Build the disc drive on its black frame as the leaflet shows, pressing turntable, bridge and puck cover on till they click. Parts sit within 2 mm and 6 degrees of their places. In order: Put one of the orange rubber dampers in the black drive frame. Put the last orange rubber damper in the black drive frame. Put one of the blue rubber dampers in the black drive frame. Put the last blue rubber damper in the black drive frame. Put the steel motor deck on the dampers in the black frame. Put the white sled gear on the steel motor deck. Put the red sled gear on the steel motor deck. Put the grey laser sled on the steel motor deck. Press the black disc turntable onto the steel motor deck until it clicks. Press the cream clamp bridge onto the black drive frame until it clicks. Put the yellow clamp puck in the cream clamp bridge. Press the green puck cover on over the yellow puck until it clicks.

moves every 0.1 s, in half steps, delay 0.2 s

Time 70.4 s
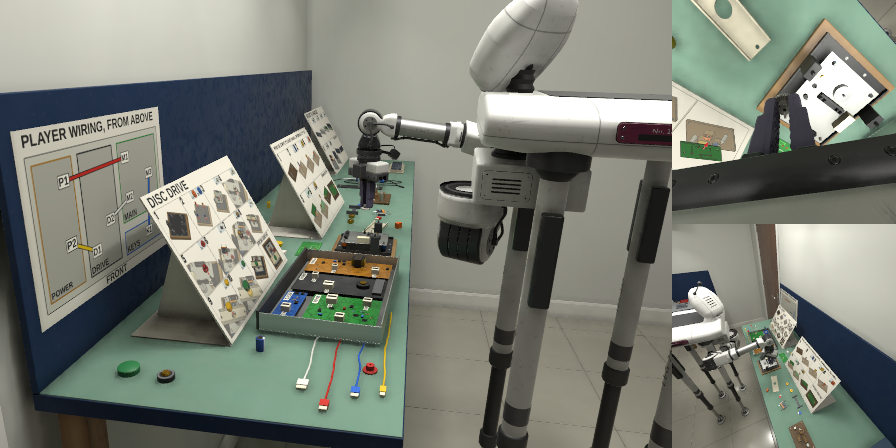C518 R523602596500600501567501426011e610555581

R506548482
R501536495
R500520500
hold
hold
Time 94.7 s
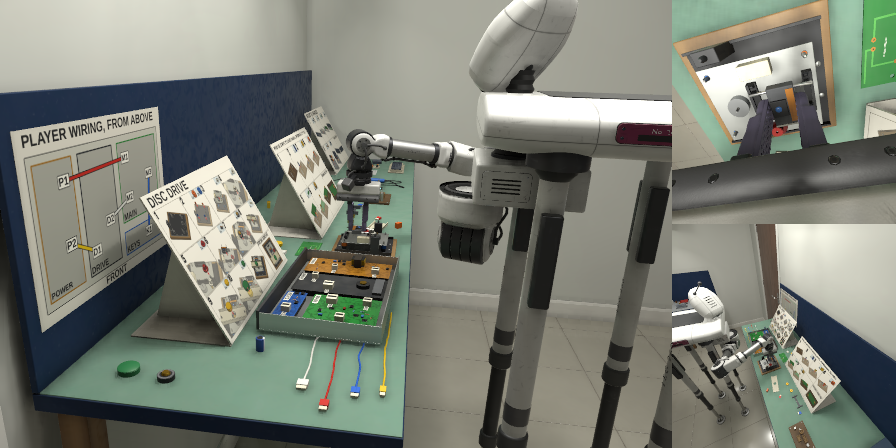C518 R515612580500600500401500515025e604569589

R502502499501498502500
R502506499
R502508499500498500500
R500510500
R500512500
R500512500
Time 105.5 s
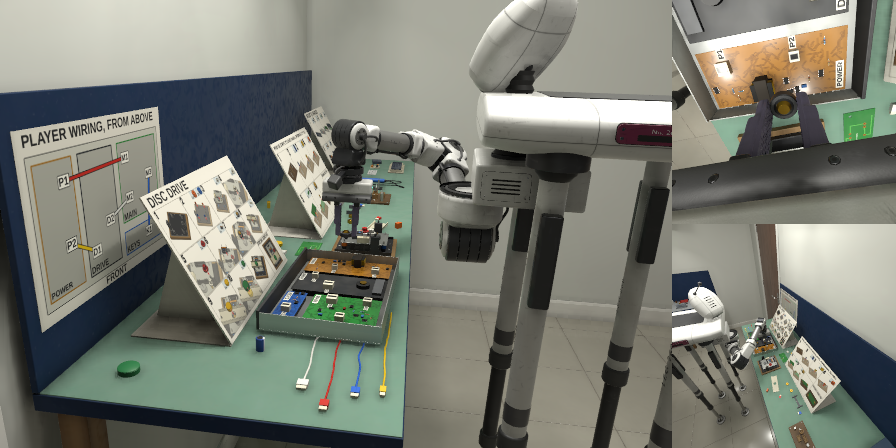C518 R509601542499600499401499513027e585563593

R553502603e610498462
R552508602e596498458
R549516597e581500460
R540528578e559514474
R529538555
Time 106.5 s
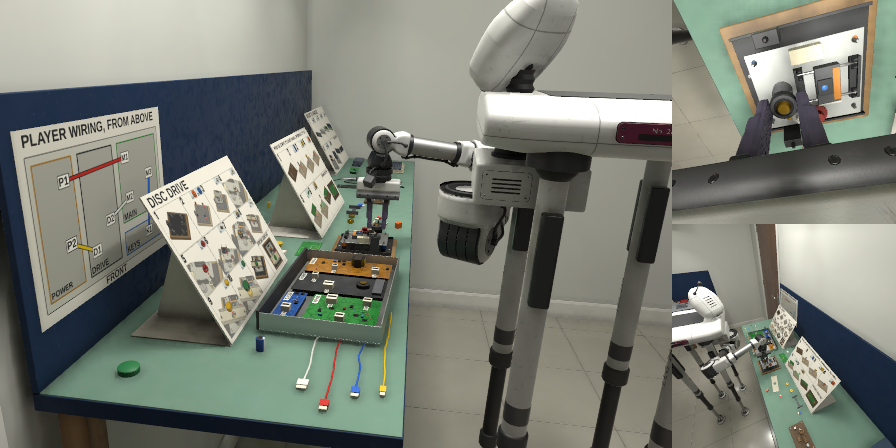C518 R528611578500600500401500513027e617569583

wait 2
R502502499
R502506499
R502508499
R500510500
R500512500
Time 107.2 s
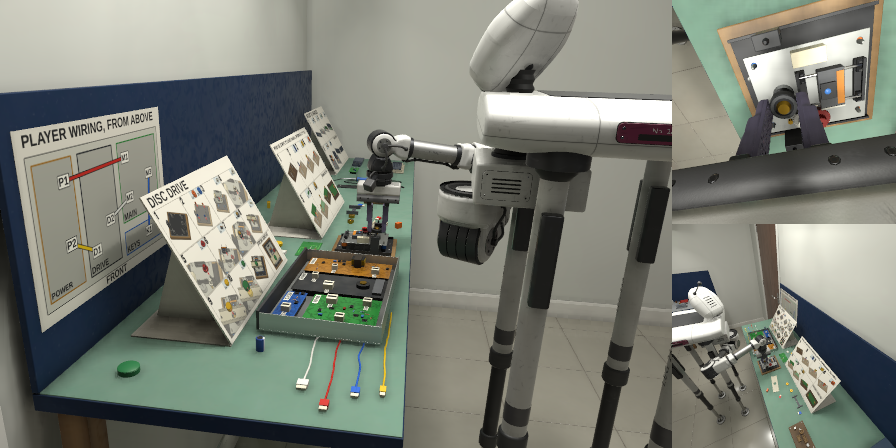C518 R528613578500600500401500513027e617569583

R500512500
R500512500
R500508500
hold
R500504500
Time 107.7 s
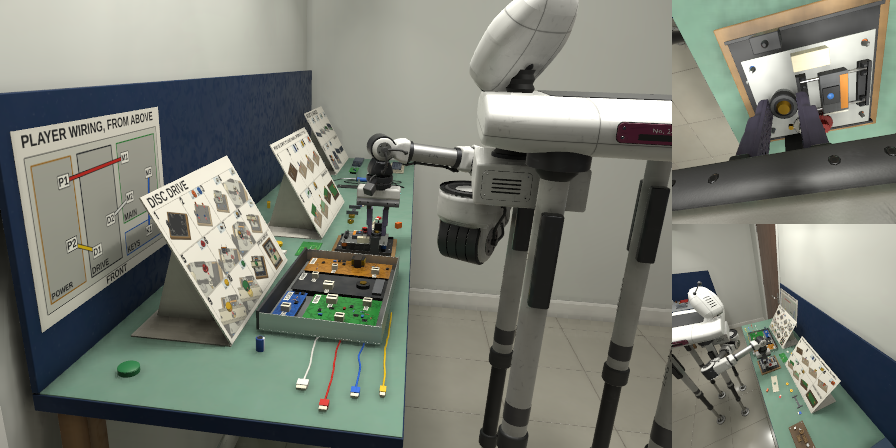C518 R528615578500600500401500513027e618570583

hold
hold
R500500500
hold
hold
hold
R500500500500500500515
R500500500500500500508
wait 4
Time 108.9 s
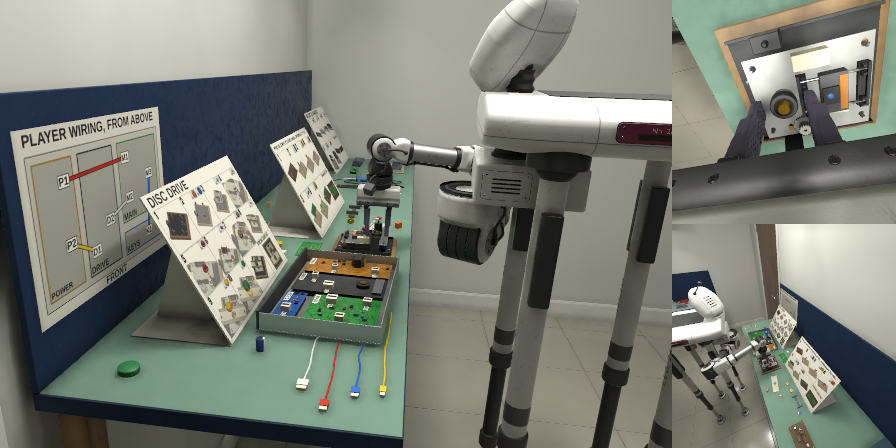C518 R528615578500600500401500513037e618570583

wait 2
R500490500
R500478500
R499460503500502500500
R499450510500504500521
R503450536500506500500
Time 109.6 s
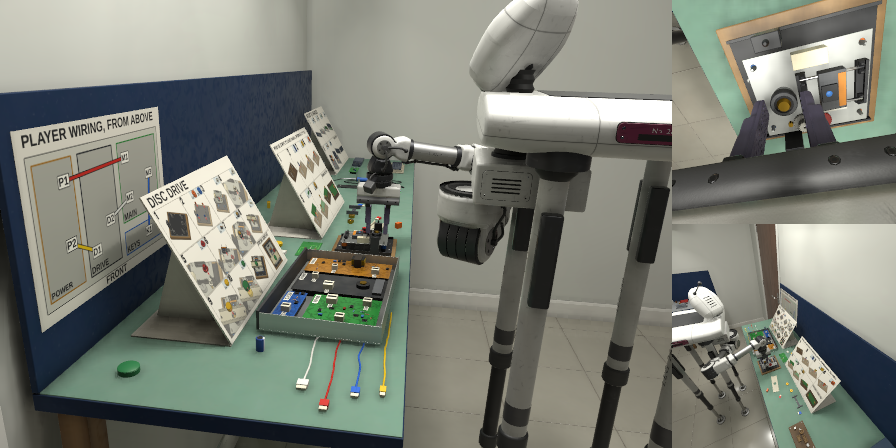C518 R528612578500600500401500514035e617568582

R505460562500508500500e504470488
R507474589500510500500e504460484
R508484605500512500500e498472492
R507496612500512500500e490498506
R507506612500512500500e482506513
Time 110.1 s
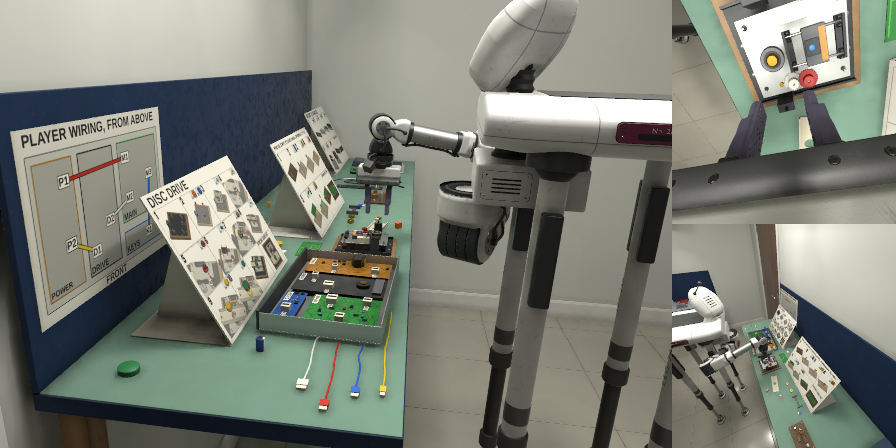C518 R529602590500600500402500519047e617562580

R507518608503512501500e482514516
R509532600503512501500
R505552579502512499500
R504562556502510499500
R501556529502508499500
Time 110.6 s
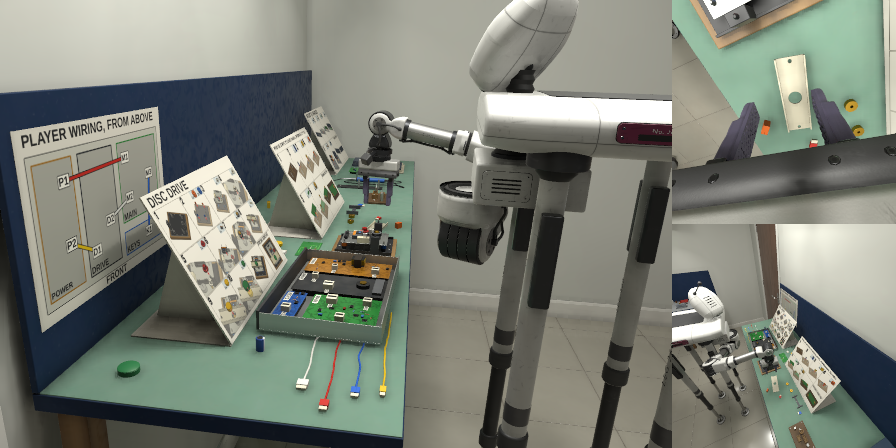C518 R531606619500600499405500531056e612565584

R502540511
R499520503501502502500
hold
hold
hold
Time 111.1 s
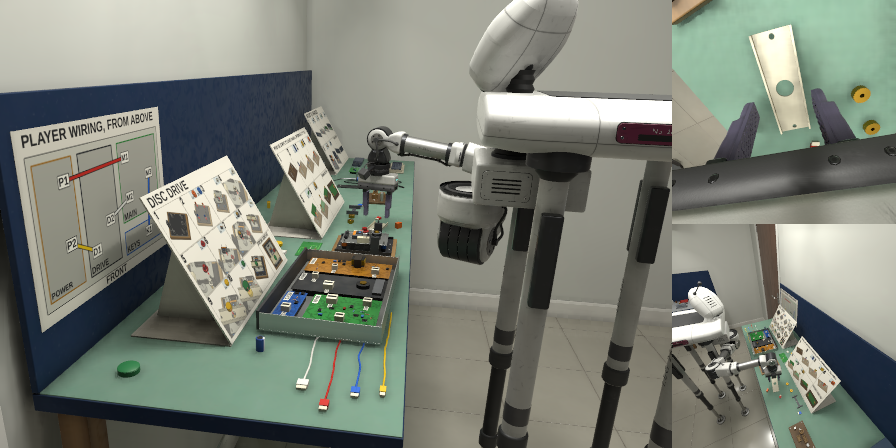C518 R531616625500600500406500535056e612570586

R497508499
R498516501
R498532501500498500500
R500542500
R500540500502498499500
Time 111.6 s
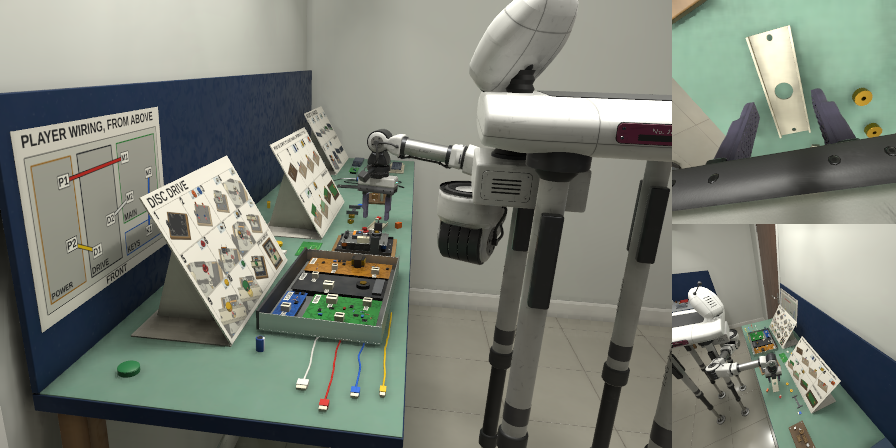C518 R531619625499600500406500535056e612571586

R500528500
R498514501
R500510500
hold
hold
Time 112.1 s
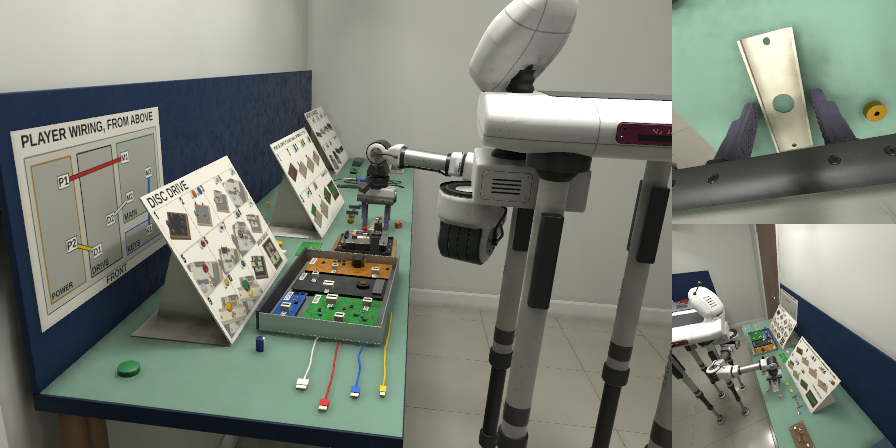C518 R530626625500600501406500534056e613574586

hold
R500500500500500500460
R500500500500500500460
R500500500500500500460
R500500500500500500460
R500500500500500500490
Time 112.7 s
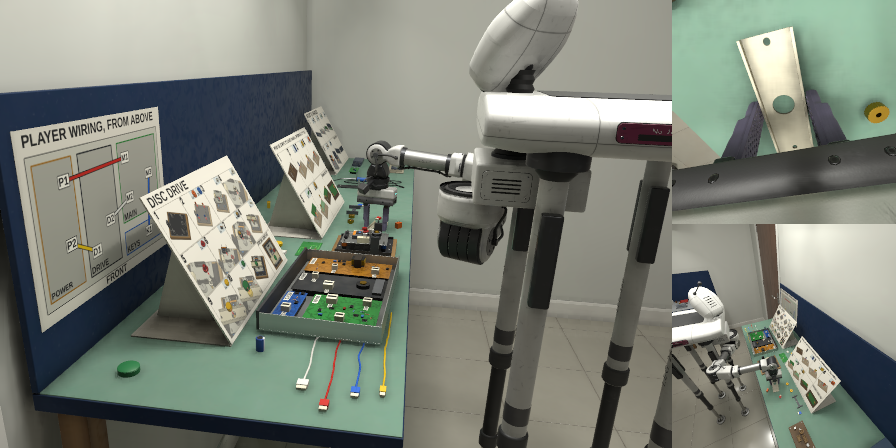C518 R531626625500600501406500534043e613574586

R500500500500500500490
R500500500500500500490
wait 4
R500488500
R500474500
R499448498500498500500
R499428494500496500500
R498416478500494500500
R497418460500492500500
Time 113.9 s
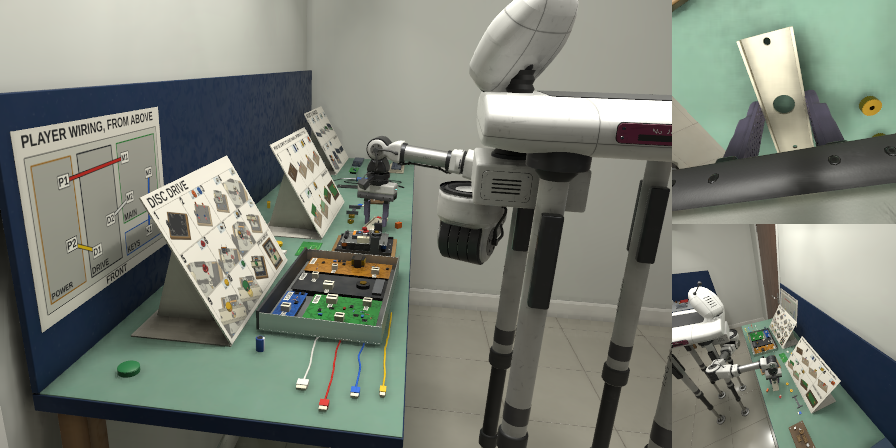C518 R530619625500600501406500533043e612570586

R496434432500490500500
R494452413500488500500
R493472399500488500500
R491488393497490499500
R492502390497490499500
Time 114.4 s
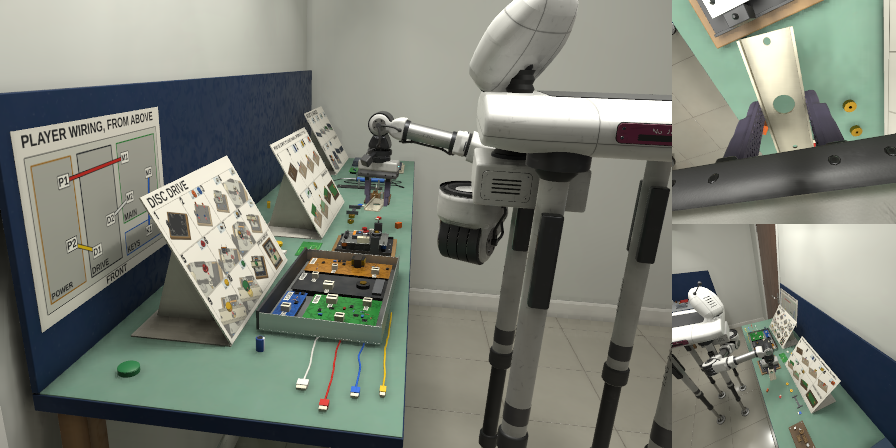C518 R530602610499600502403499525043e615562581

R494508394498488501500e513492487
R495516403498490501500
R494524417498492501500
R495528445498494501500
R497524472
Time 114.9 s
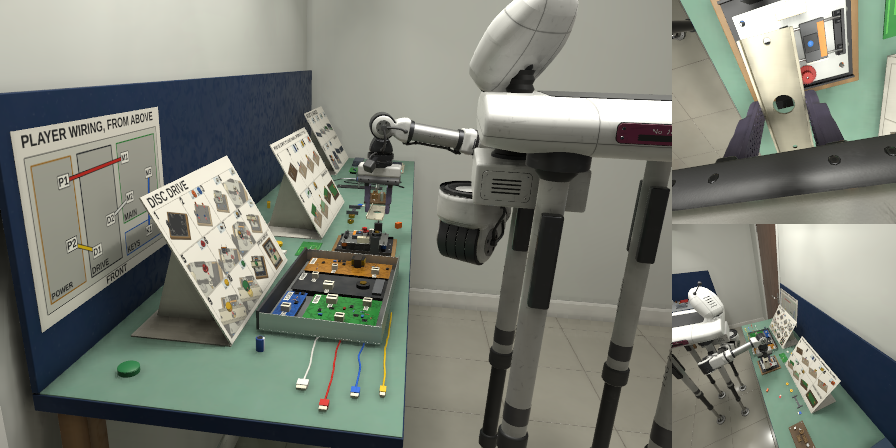C518 R528602586499600501401499517043e618560579

R499514491500498500500
R501506497
hold
hold
hold
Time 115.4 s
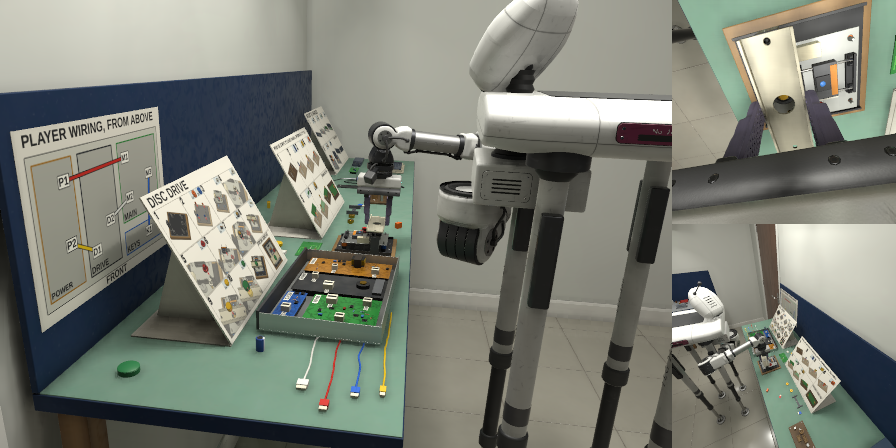C518 R528607578499600501401499514043e618562579

R500504500
R500508500
R500510500
R500510500
R500510500
R500512500
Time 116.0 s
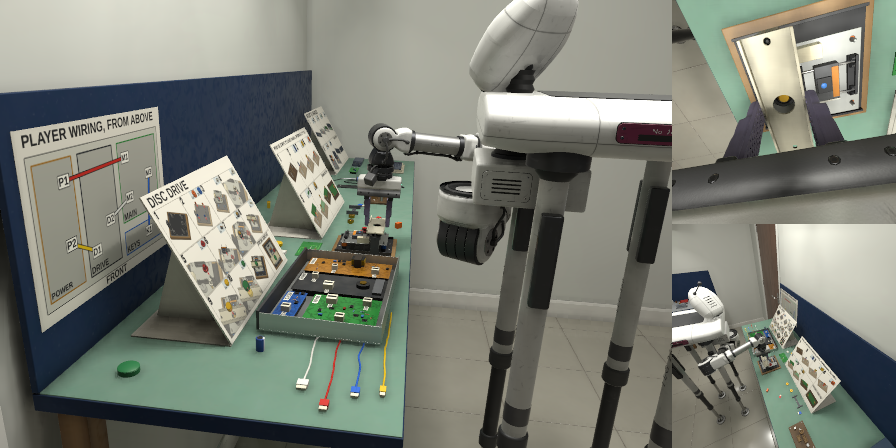C518 R528609578499600501401499514043e618563580

R500512500
R500510500
hold
R500504500
hold
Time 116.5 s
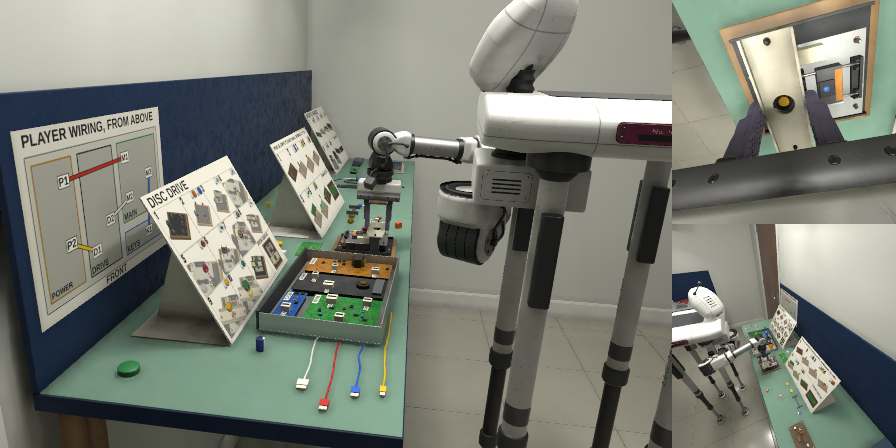C518 R528611578499600501401499514043e618563580

hold
R500500500500500500500
hold
hold
hold
R500500500500500500515
R500500500500500500508
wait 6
R500488500
R496476500501498502488
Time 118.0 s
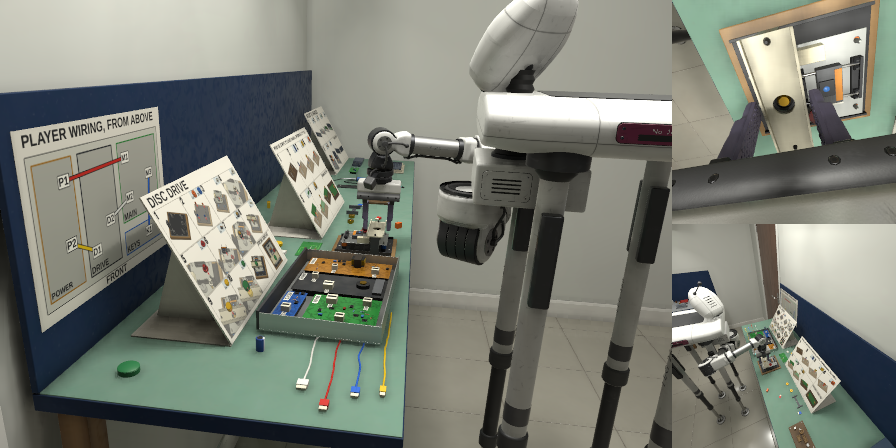C518 R528611578499600501401499514051e618563580

R475466501501490502500
R450462502500482500500
R419468502499476498500
R397478504499472498500
R385488504500468500500
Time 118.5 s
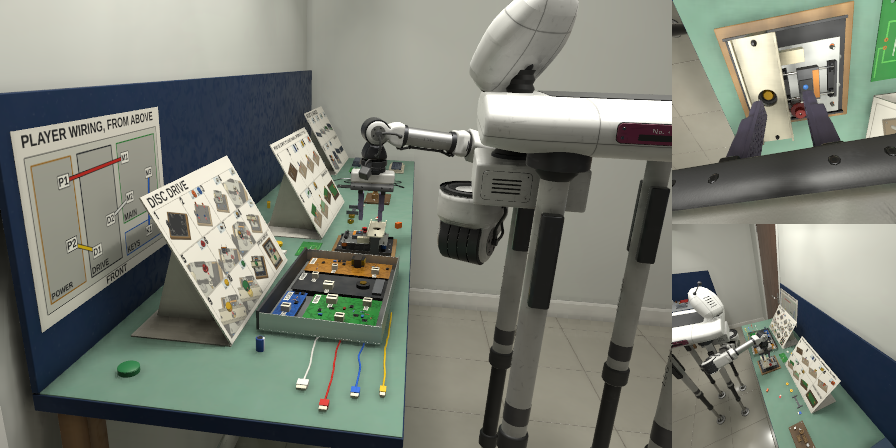C518 R521603579499600501400499505039e613561582

R381494504500468500500e382490534
R381498504500468500500e382492525
R381500504501468502500
R382504506501468502500
R382510506501468502500
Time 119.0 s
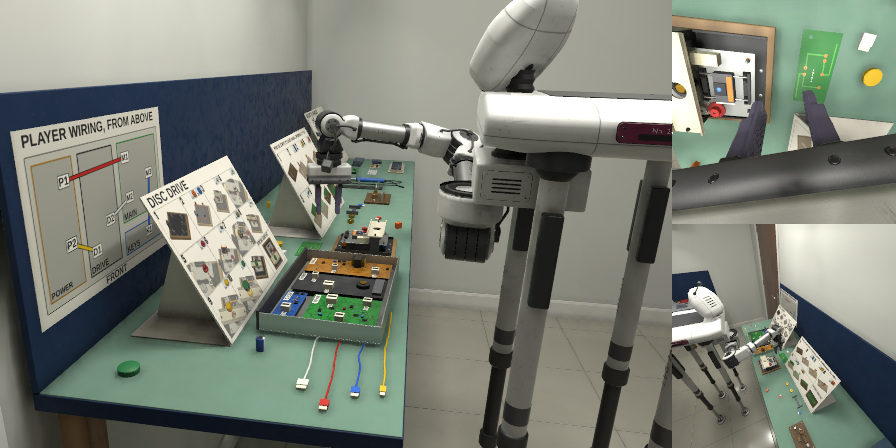C518 R489601579500600500403500475039e578557592

R388520507500468500500
R397534508500470500500
R426548510501476502500
R457560507501482502500
R483554506501490502500
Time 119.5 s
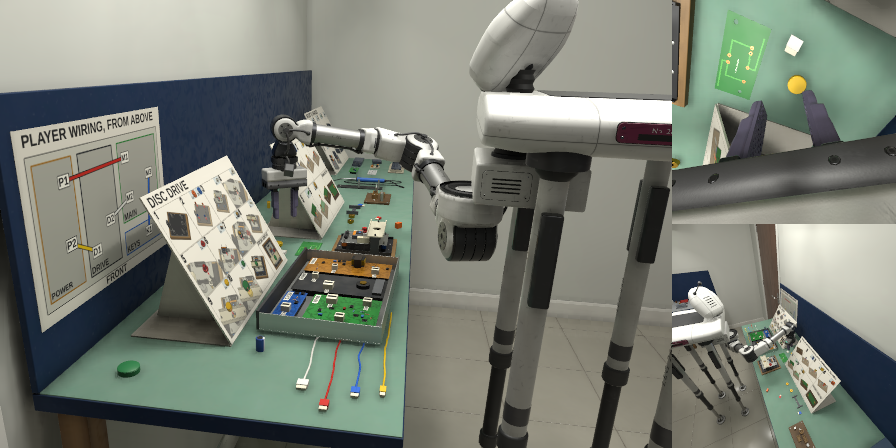C518 R463608581501600500413501451039e551562592

R494540506
R499520503
R501508502
hold
hold
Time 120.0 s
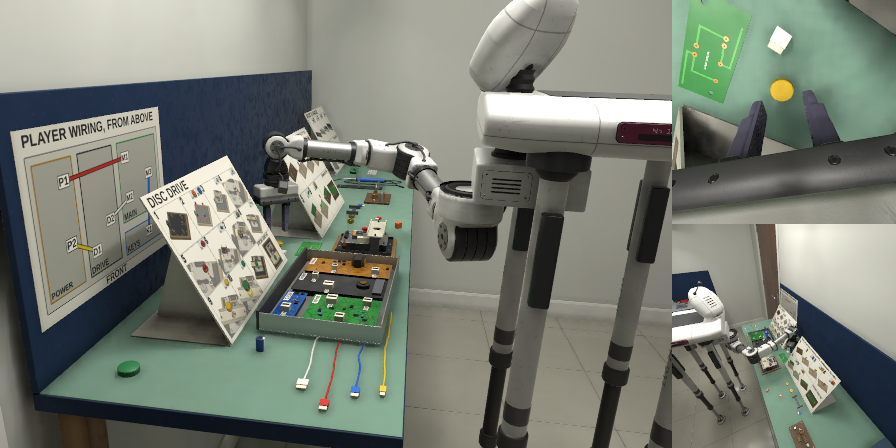C518 R460616581500600500415500447039e550567593

R503506501
R504514500
R504528500
R502536499498500501500
R500534500
R500524500
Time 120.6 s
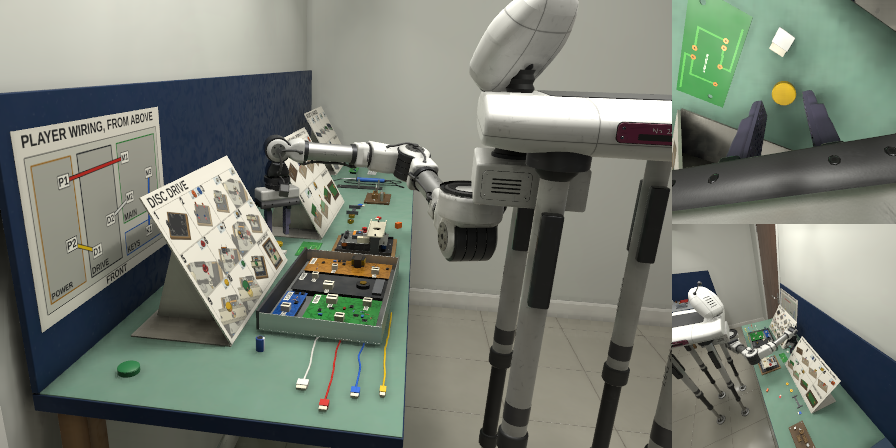C518 R461620581500600500415500447039e551569594

R500514500
R500508500
R500504500
R500502500
R500500500500500500461
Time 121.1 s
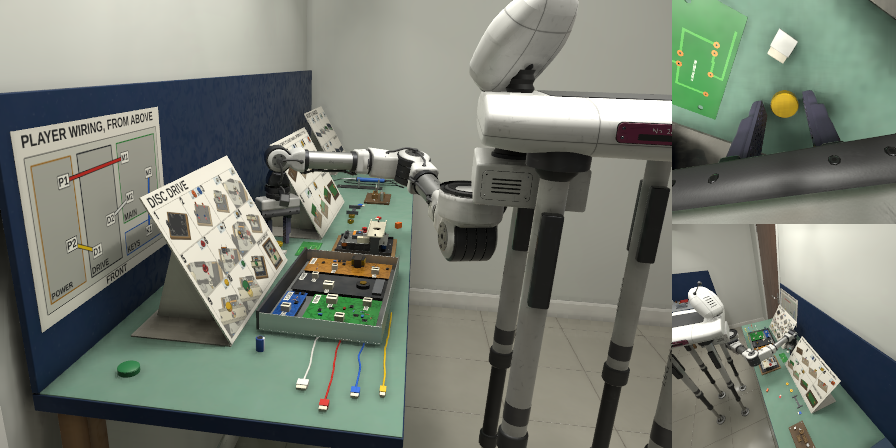C518 R461625581500600499415500447039e551571595

hold
hold
hold
hold
hold
hold
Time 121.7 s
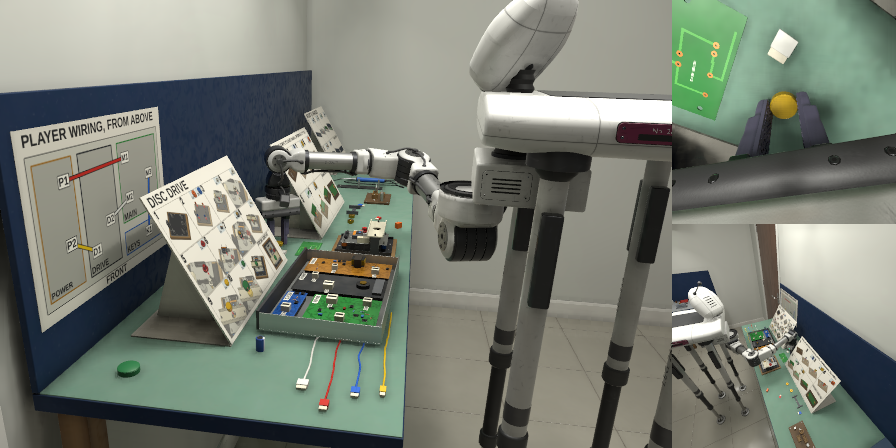C518 R461625581500600499415500447026e551571595

hold
R499488498
R500472496
R499446491
R500426488
R503420486500494500500
R516426488500488500500
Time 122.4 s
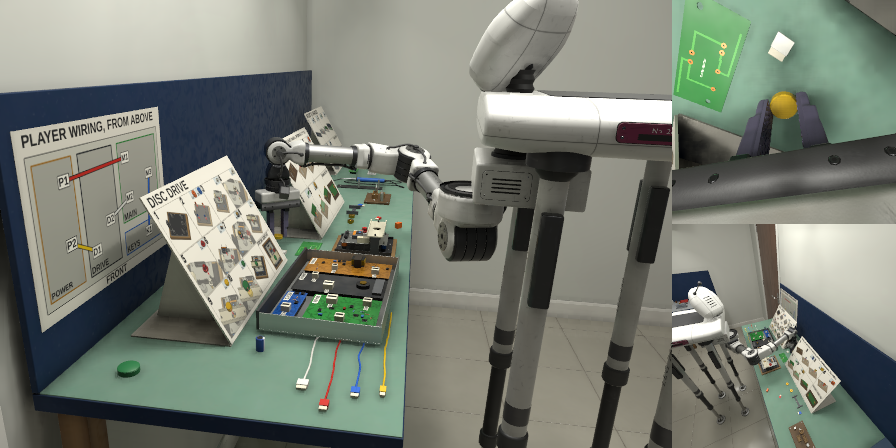C518 R461617580500600499415499447026e551569594

R546442491500480500500
R575454492500476500500
R598470497499472498500
R608482498501470497500e599498505
R614494499501470497500e605508504
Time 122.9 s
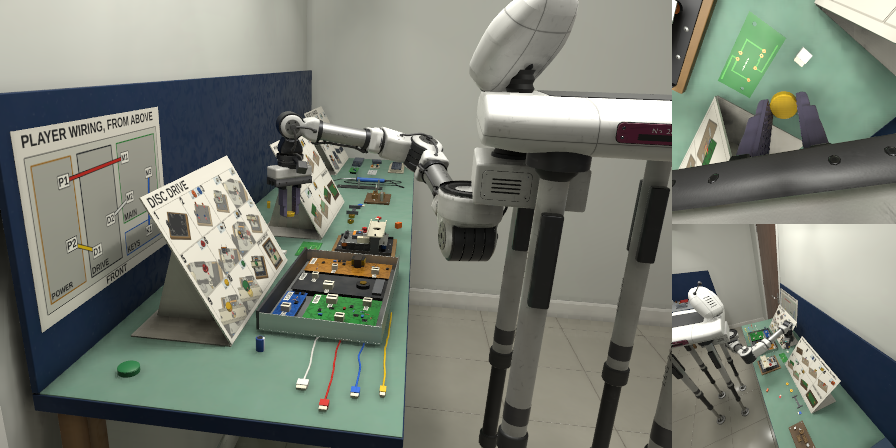C518 R474601578499600500426499433026e562561594

R615498501499470498500e608510498
R615502501499468498500e617496485
R615504501499468498500e619498477
R615506501499470498500e614510473
R612510500499470498500e615510463
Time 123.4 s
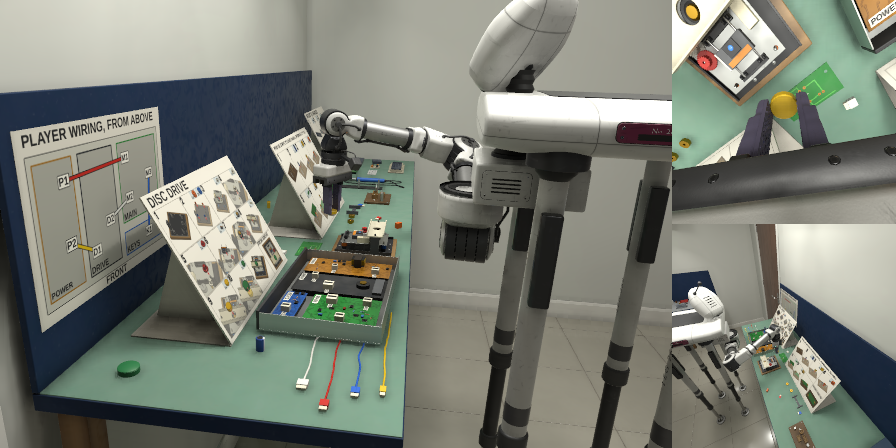C518 R500600578500600500444500417026e585562593

R603520501499472498500e604514460
R589526500499474498500e590530467
R558530500499482498500e554534481
R528528500500488500500e532526490
R509518499e512514497
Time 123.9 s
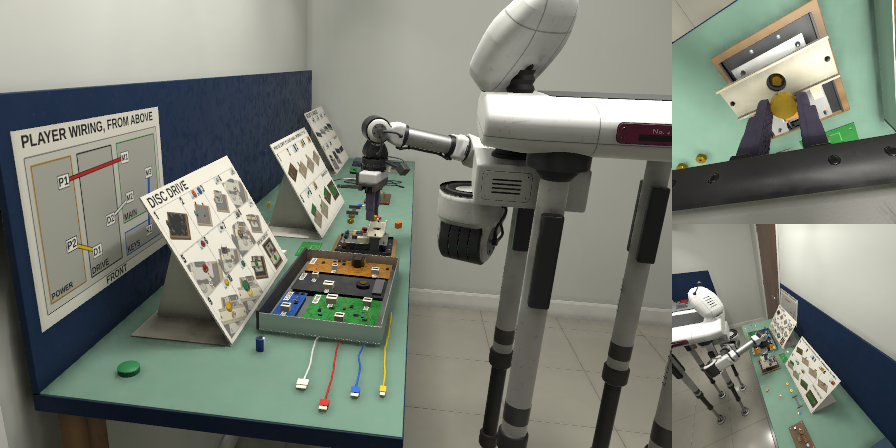C518 R526604578500600500466500406026e612566585

R503506501500498500500
hold
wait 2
R498504501
R498506501
R500510500
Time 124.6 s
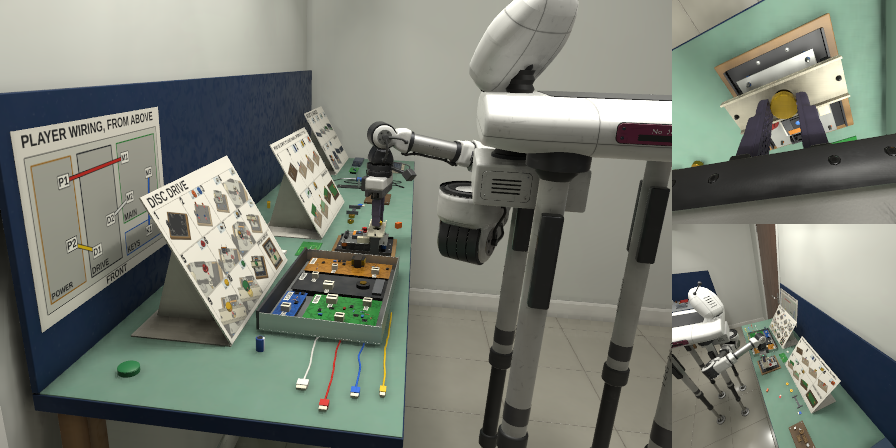C518 R528607578500600500469500405026e616570583

R500512500
R500512500
R500510500
R500506500
hold
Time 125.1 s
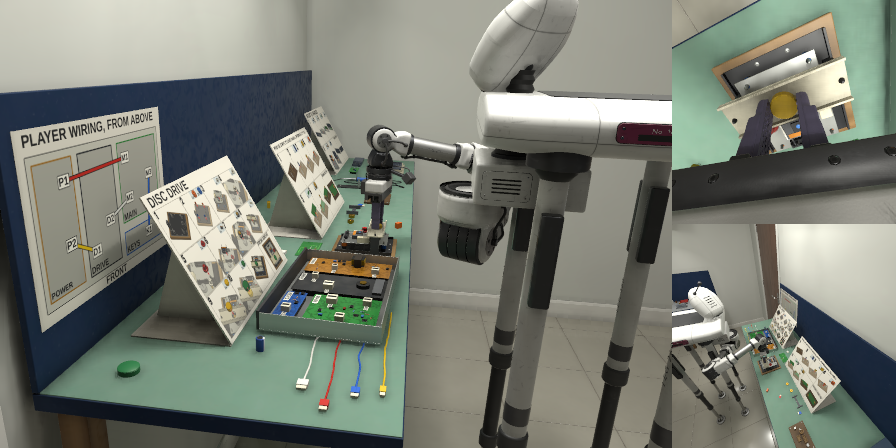C518 R528610578500600500469500405026e616571584

hold
R500502500500500500515
R500502500500500500508
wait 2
R500494500
R499482498
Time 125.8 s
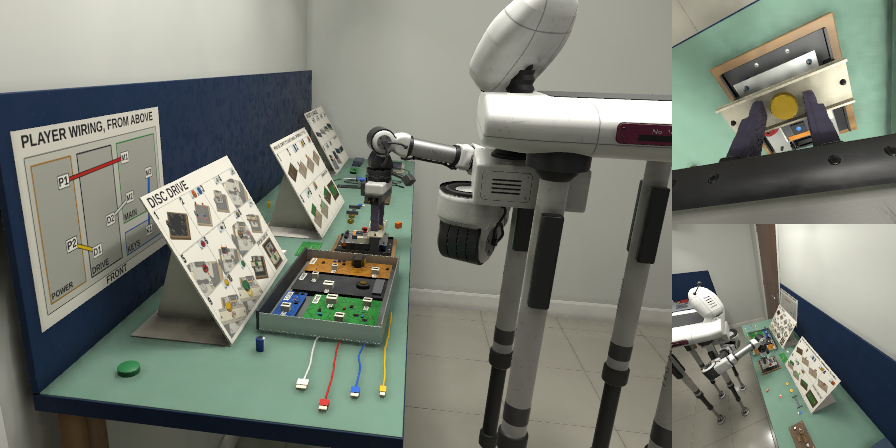C518 R528610578500600500469500405041e616571584

R492470486500500500513
R481464465
R467468438
R456476416e446450512
R450486402e435444512
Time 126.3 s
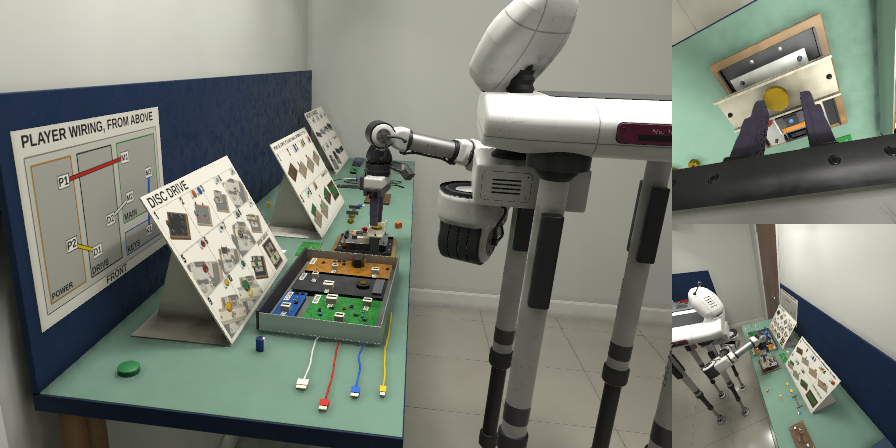C518 R526605575500600500469500405034e614568584

R448494398e423446512
R447498397e412454513
R447500397e394478522
R447500397e384486521
R448500398e370496518
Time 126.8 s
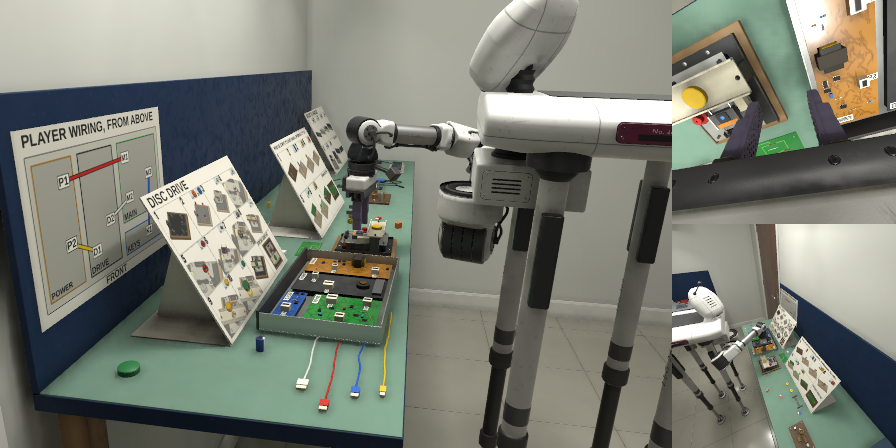C518 R513601549500600500469500405047e590554588

R448500398e361500509
R448500398e355506499
R447502397e352510487
R447500397e359502471
R448500398e361506460
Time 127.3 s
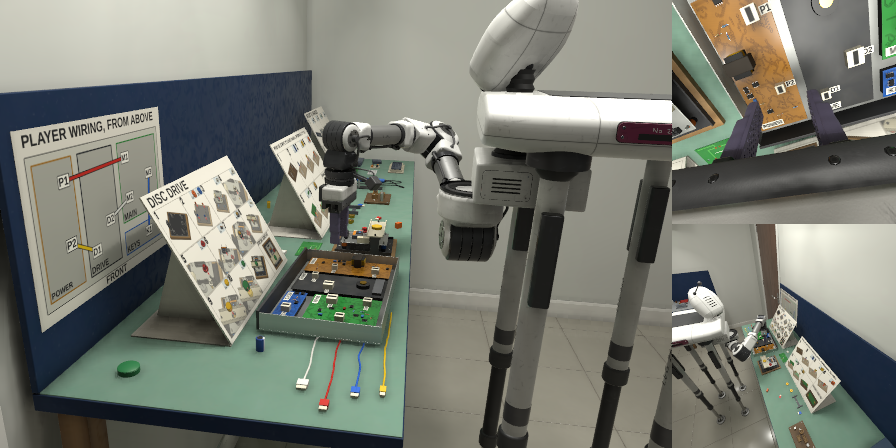C518 R499601522500600500469500405047e555553589

R446498399e371502449
R446500399e373512441
R448500398e385504429
R448500398e397498422
R446498399e399512418
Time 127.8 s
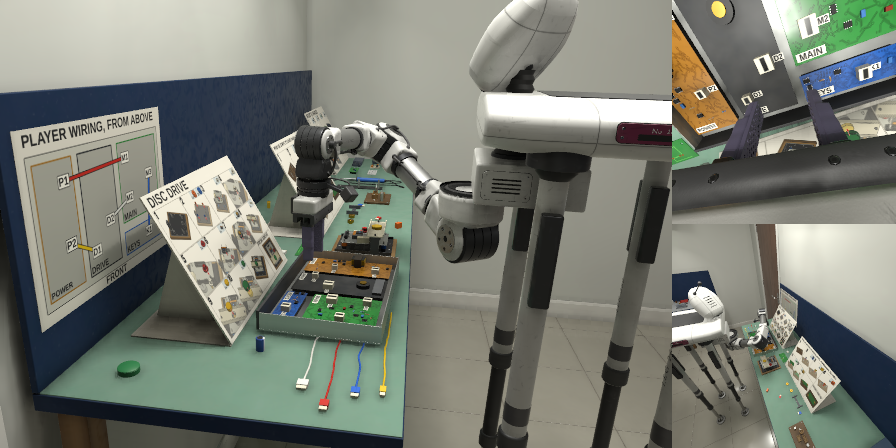C518 R486601496501600500469500405047e522554576

R446500399e408514413
R446502399e422504409
R446500399
R448498398
R445498398
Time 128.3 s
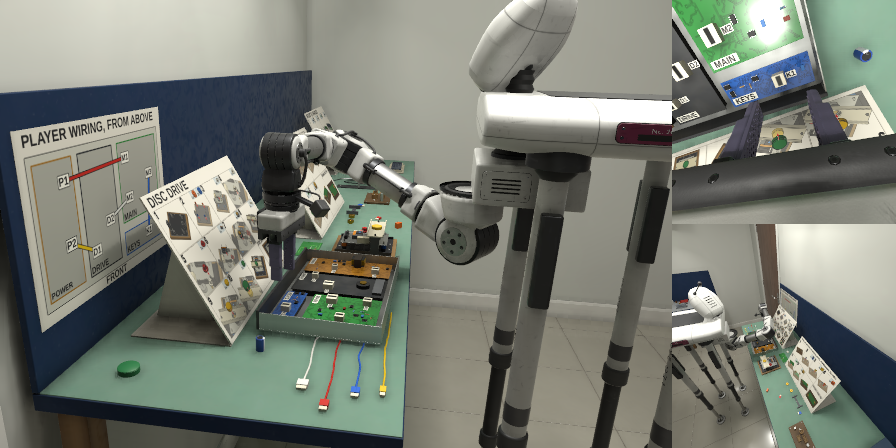C518 R473601470501600500469501405047e500555553

R442498400
R438498405
R432498410
R421498419
R409498431
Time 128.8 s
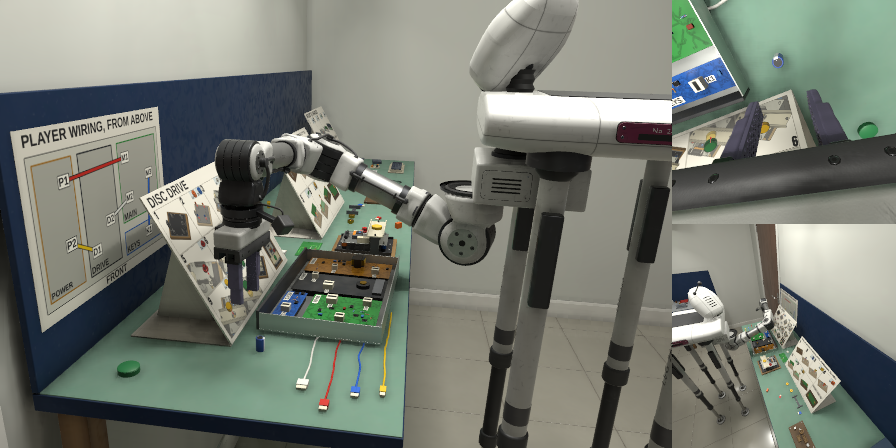C518 R459601444501600501469501405047e488555526

R398500447
R390500468
R388510486
R390524496498502501500e503522412
R408542502e503530424
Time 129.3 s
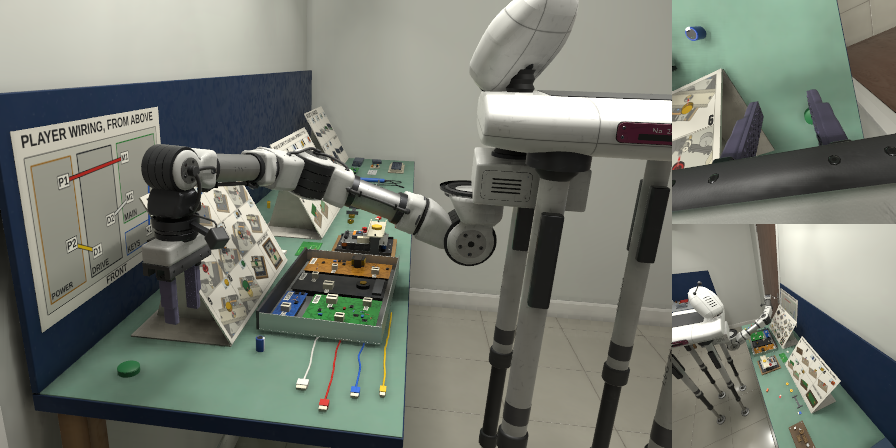C518 R435601429501600501469501405047e485561500

R432558504499500503500
R458564504
R477550505
R490528506
R498512504
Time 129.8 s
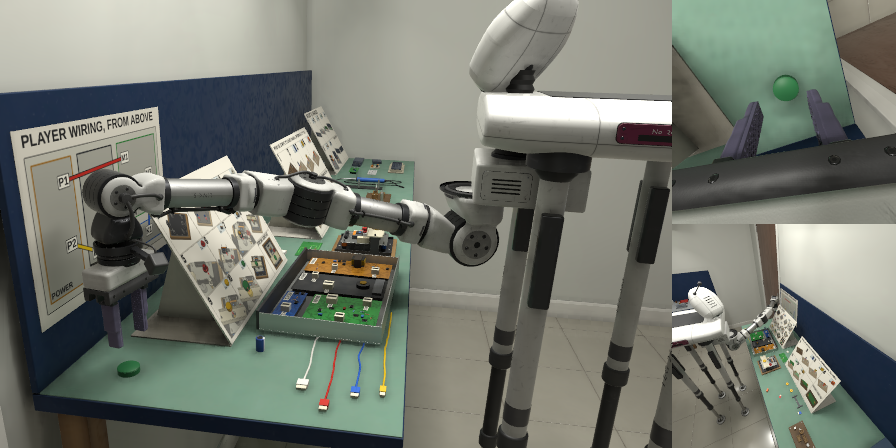C518 R418614429501600501469501405047e485569488

hold
hold
hold
R500506500
R501516497
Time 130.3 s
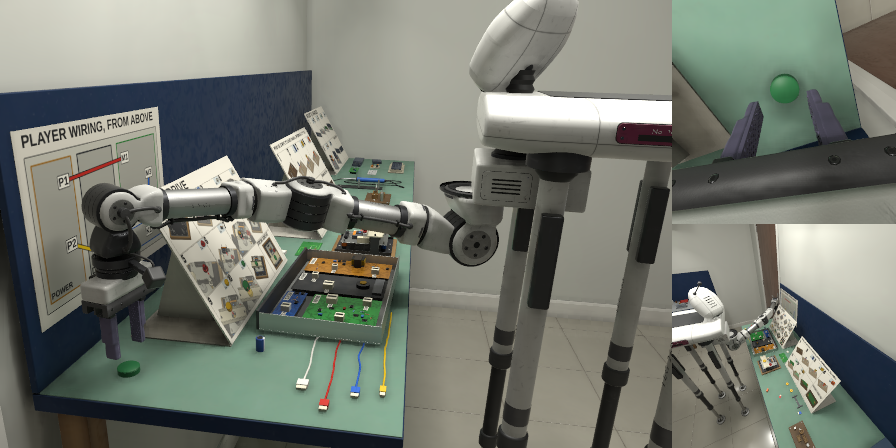C518 R417617429501600500469501405047e484569489

R501532497
R501540497
R500538500
R501526502
R498516501
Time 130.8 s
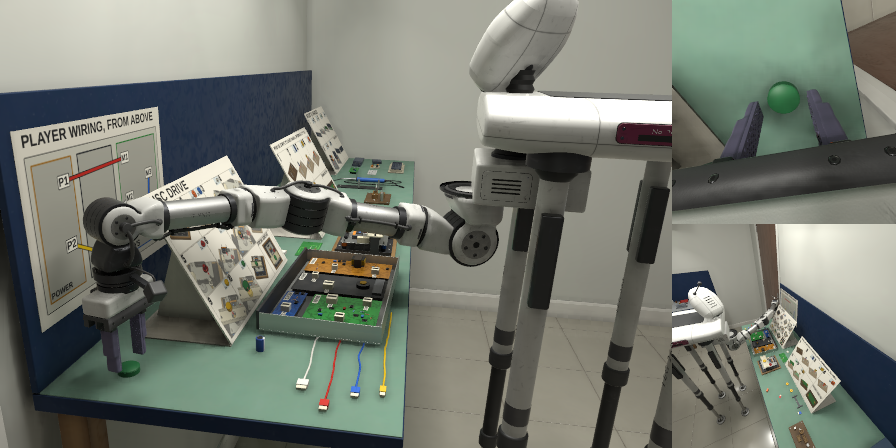C518 R418623429501600500469501405047e483572490

R498508501
hold
R500502500
hold
R500500500500500500460
R500500500500500500460
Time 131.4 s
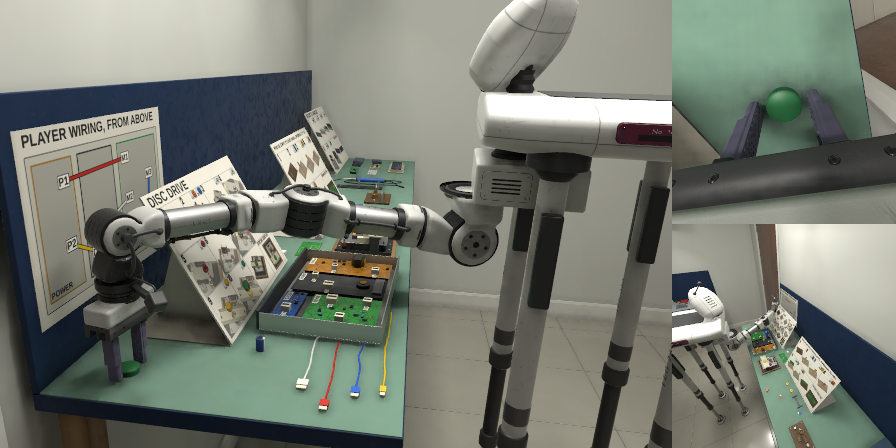C518 R418626429501600500469501405047e483574491

R500500500500500500460
R500500500
R500500500500500500464
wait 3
R500486500
R500470500
